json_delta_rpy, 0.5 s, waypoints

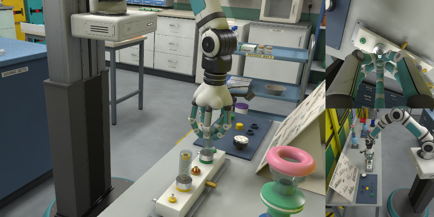R 545 -274 123, 0 0 -100, -53 -85 0, 23, tips 0 -20 146, 19 -6 146, 11 15 146, -11 17 146, -19 -6 146. Base. Camera 720 -1065 515, -35 86 -38, 92 39 4

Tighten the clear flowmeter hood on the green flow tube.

{"arm": {"position": {"x": -0.7, "y": 0.6, "z": 0.2}, "rotation": {"roll": 0.0, "pitch": 0.1, "yaw": -59.9}, "grip": 0.06, "thumb": {"thumb_x": 0.0, "thumb_y": 3.9, "thumb_z": -1.5}, "index": {"index_x": -5.2, "index_y": 0.8, "index_z": -2.2}, "middle": {"middle_x": -3.2, "middle_y": -3.6, "middle_z": -1.6}, "ring": {"ring_x": 2.1, "ring_y": -4.8, "ring_z": -2.0}, "little": {"little_x": 4.4, "little_y": 1.8, "little_z": -1.9}}, "base": {"forward": 0.1, "left": 0.1, "turn_left": 0.0}}
